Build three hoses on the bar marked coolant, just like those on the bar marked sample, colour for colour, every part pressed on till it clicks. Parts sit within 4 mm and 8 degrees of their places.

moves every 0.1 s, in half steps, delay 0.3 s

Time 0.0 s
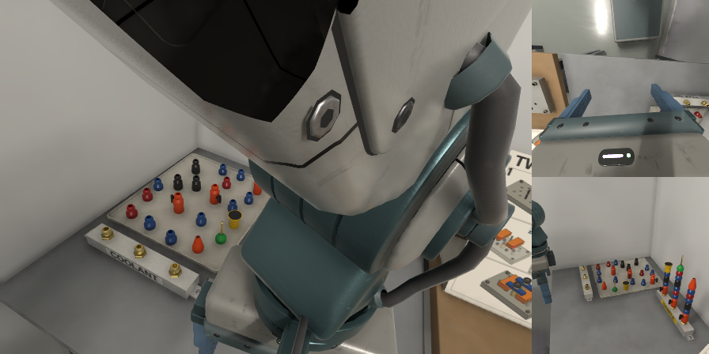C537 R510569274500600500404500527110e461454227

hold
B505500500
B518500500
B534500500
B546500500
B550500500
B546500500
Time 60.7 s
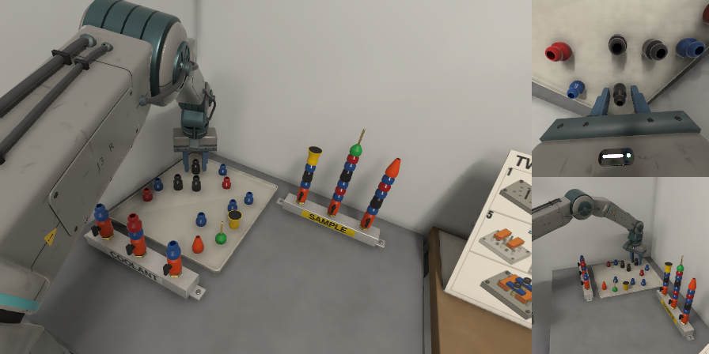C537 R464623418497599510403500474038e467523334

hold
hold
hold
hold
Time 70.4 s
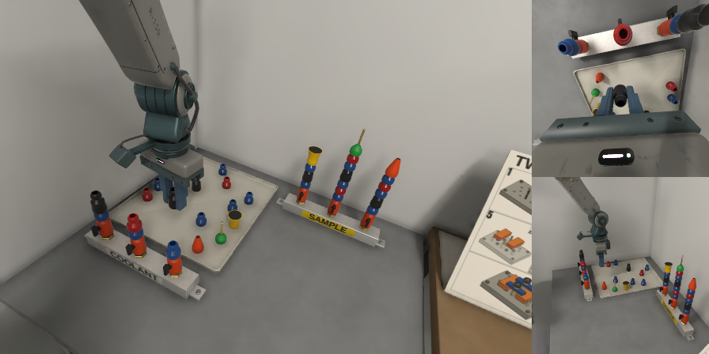C537 R467598354500600501414500551023e460473301

R515484432
R509498455
R506506476
R503506492
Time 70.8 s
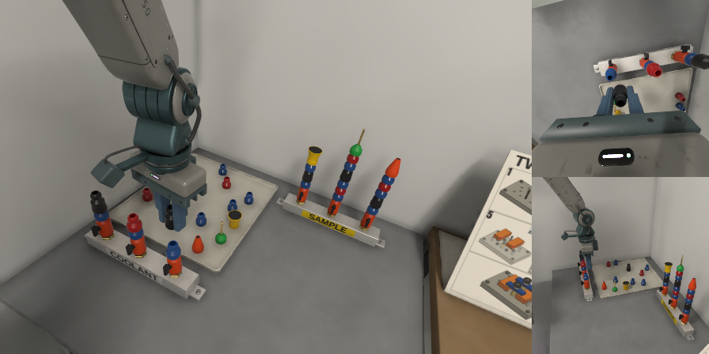C537 R471592335500600501414499551023e462463285

hold
hold
hold
R500510500
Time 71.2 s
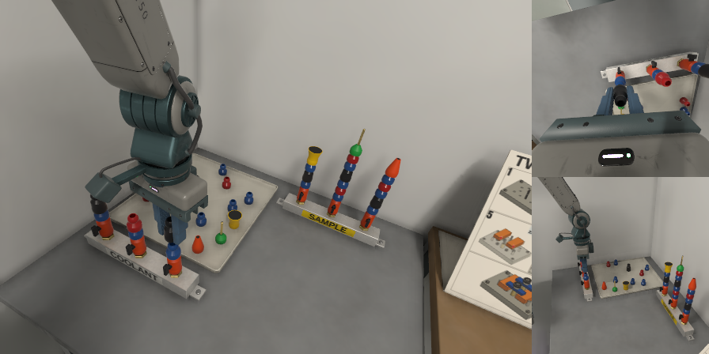C537 R472593330500600500414500551023e462461281

R500520500
R500524500
R500520500
R500516500
R500516500
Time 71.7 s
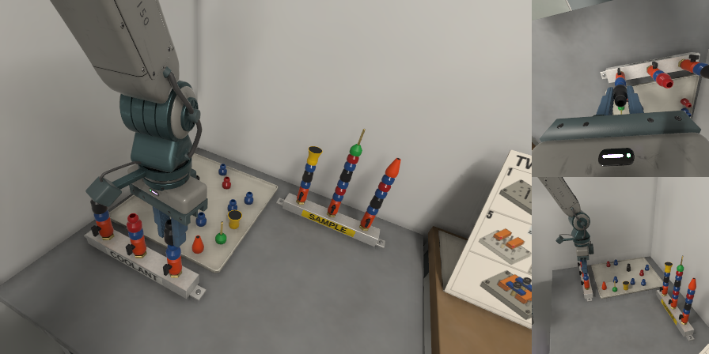C537 R472595330500600500414500551023e463462283

R500514500
R500510500
R500508500
hold
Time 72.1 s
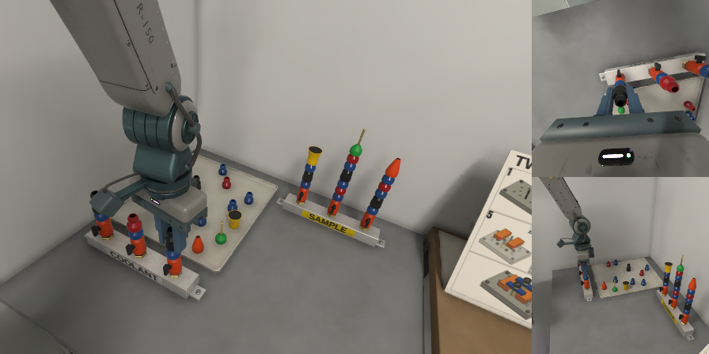C537 R472599330500600500414500551023e463464287

R500508500
hold
R500508500499500498514
R500504500499500498511
R498500501500500500505
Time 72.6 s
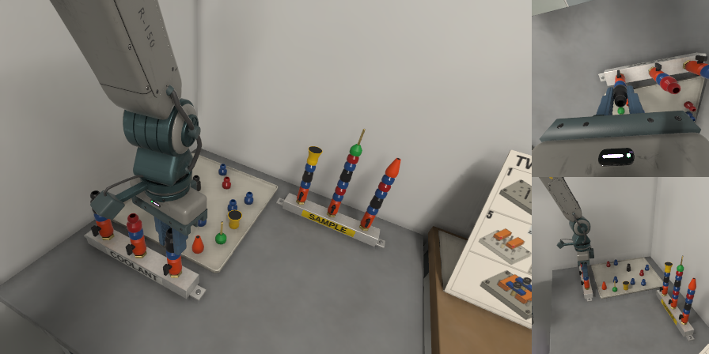C537 R472599330499600500414499551023e464464287

R500494500
R500494500
R500488500
R500474500
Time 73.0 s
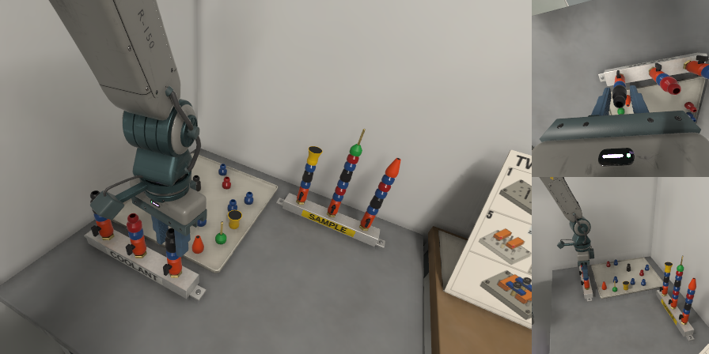C537 R472600330500600500414500551039e463464288

R500454500
R502442506
R505454527
R509474553502500499500
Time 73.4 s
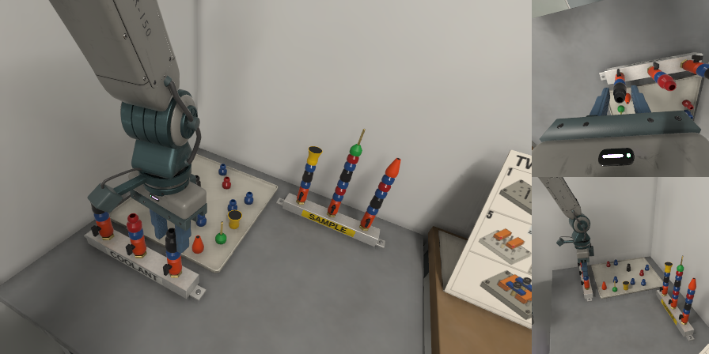C537 R472595330500600500414500551038e463463285

R511494580502498499500
R514508596503496497500
R515518603505496496500
R515522606506496498500
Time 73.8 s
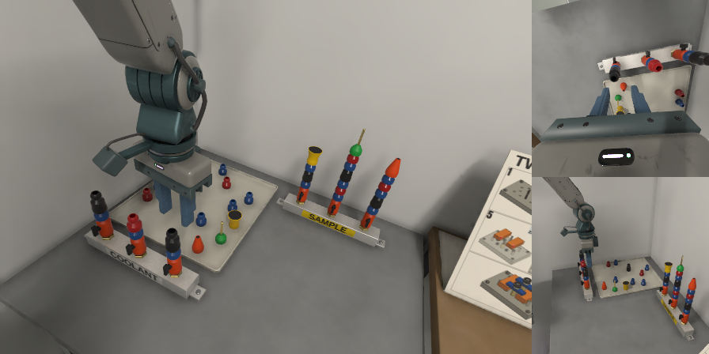C537 R473587338500600501414500551038e462461280

R515522606506496498500
R516524605507496496500
R513524605507496496500
R513524605507496496500
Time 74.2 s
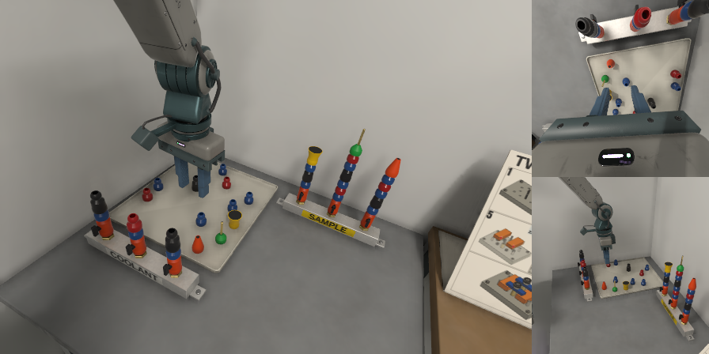C537 R476591360502600504412500548038e463469295

R515524606507496496500
R515526606507496496500
R513528605507496496500
R513530602507496496500
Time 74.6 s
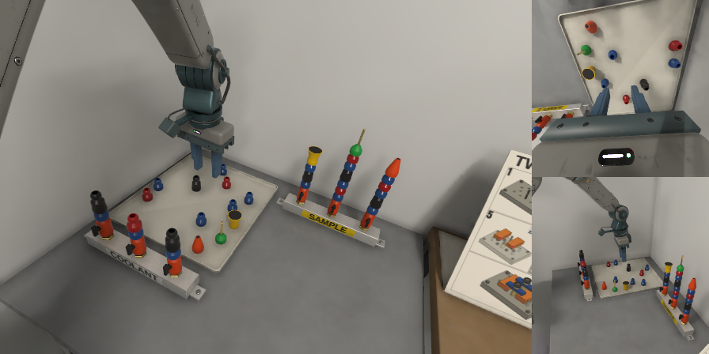C537 R479596383504600508411500545038e464480309

R514536599506496498500
R513542592504498499500
R510548573
R505548551
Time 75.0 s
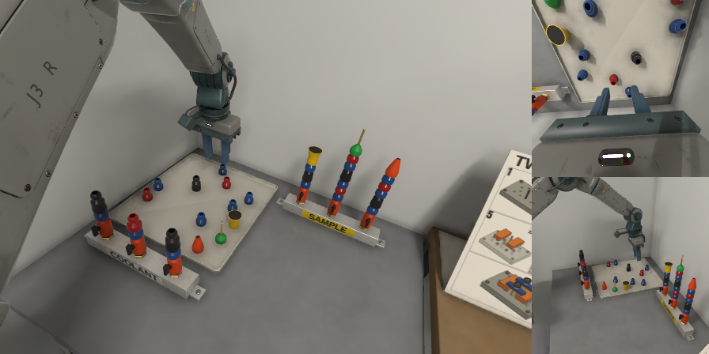C537 R482602405506599512410500543038e466496322

R501540528
R500528513
hold
R500504500
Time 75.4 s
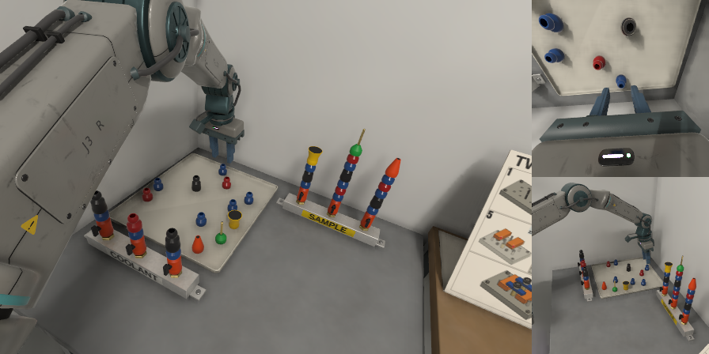C537 R484611418506599513409500542038e468515332

R500500500
hold
hold
R502508499
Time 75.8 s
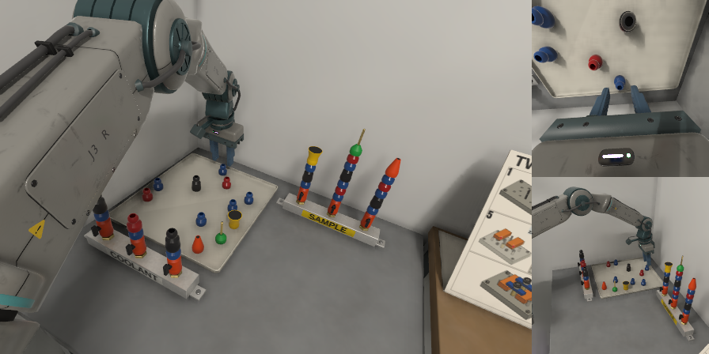C537 R484614420506599514409500542038e468519333

R502518499502498499500
R502534499
R500540500
R500534500
R501522502
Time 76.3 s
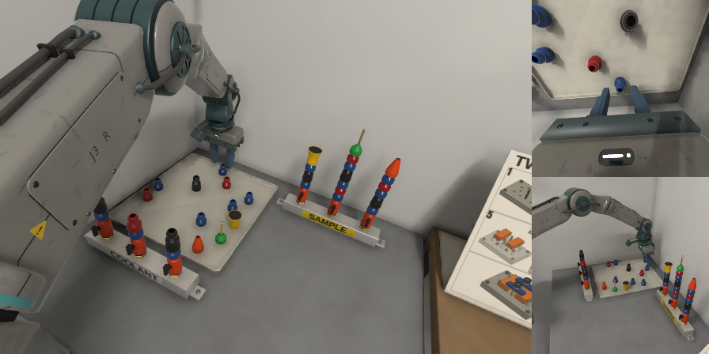C537 R484617420507599514409500542038e468520334

R500510500
hold
hold
R500498500500500500462
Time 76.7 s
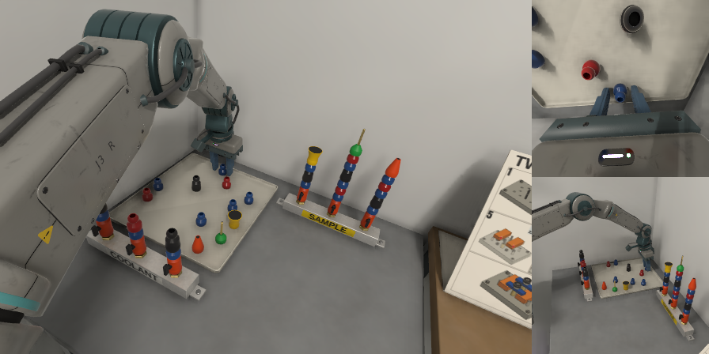C537 R484624420507599514409500542038e468524335

hold
hold
hold
hold
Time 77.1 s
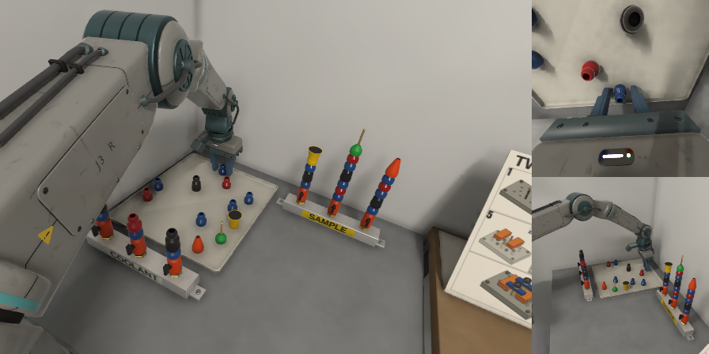C537 R484624420507599514409500542037e468524335

hold
R500488497
R498472491
R488454471
R479444444
R471442423
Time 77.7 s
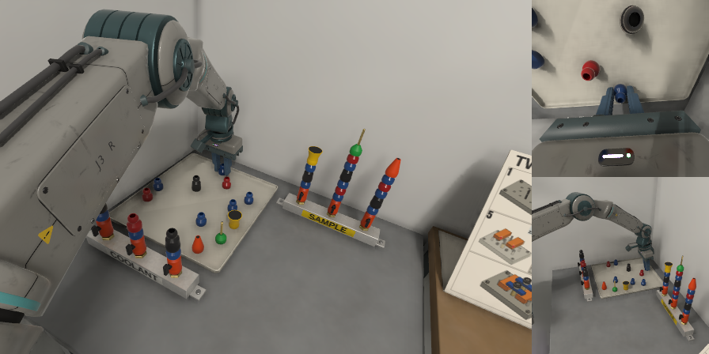C537 R484623420507599514409500542024e468524335

R467448410498502501500
R464454402
R462458401
R464458399
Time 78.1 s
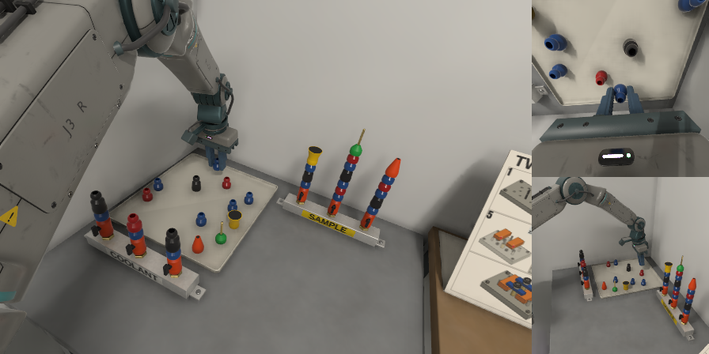C537 R480612409507599515409500542024e465506328

R464460399
R464460399
R462460401
R461460402
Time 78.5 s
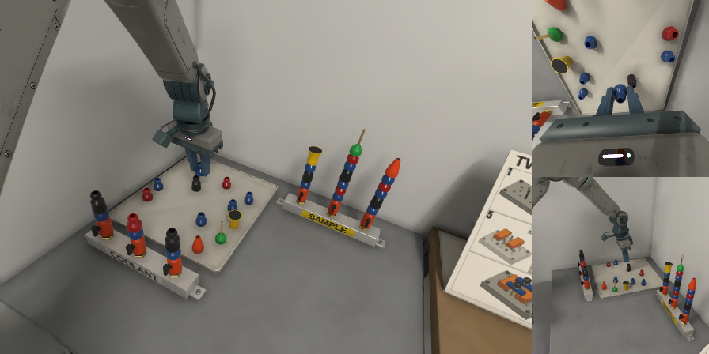C537 R472603388507599515409500542024e460486315

R461460402
R462462401500500500500
R462466401
R466474411
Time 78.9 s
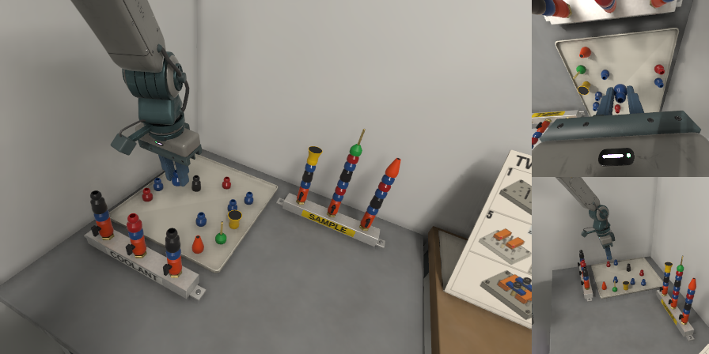C537 R464594367507599515409500542024e455471299

R473484428
R481498453
R489508475
R497508490
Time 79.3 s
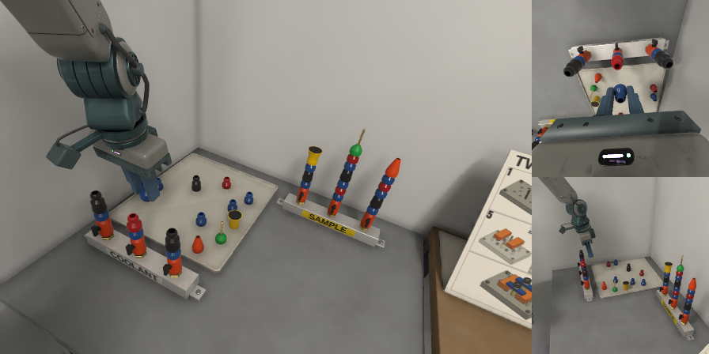C537 R456587346507599515409500542024e452461281

hold
hold
hold
hold
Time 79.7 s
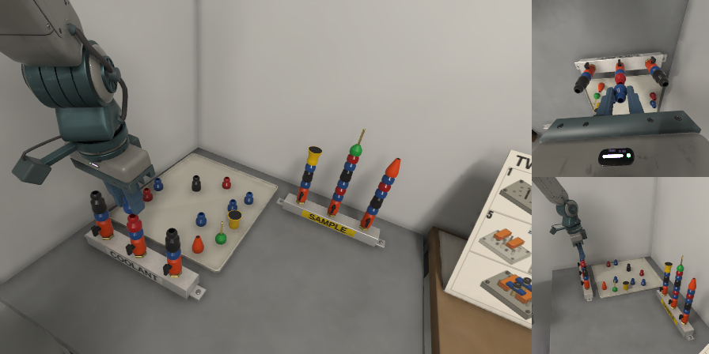C537 R453587339507599515409500542023e451459276

R498510501
R498518501
R498522501
R498520501
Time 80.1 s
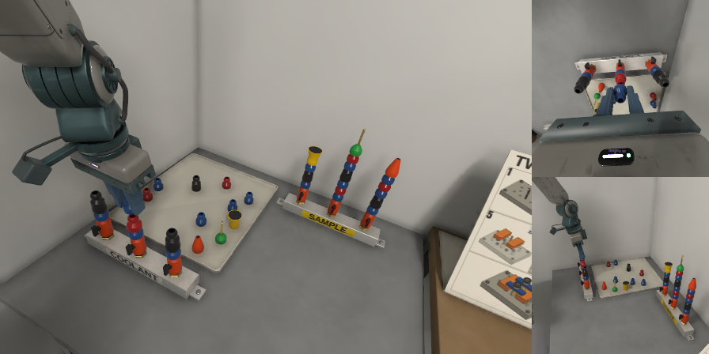C537 R453587339507599515409500542023e451459276

R500518500
R501514502
R501512502
R500510500
